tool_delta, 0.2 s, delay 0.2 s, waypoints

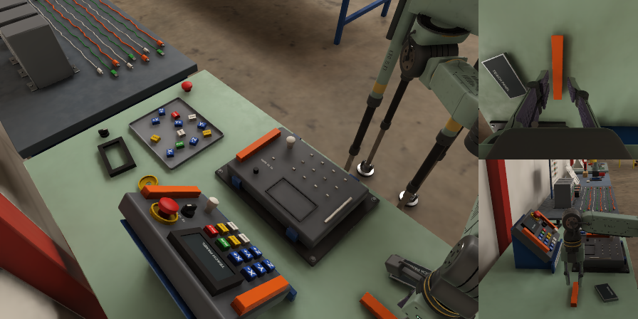R 285 647 145, -1 100 2, -75 0 -66, 34. Base. Camera 716, -3 77 63, 100 3 0

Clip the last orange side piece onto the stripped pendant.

R500501516500501500500 B500500500
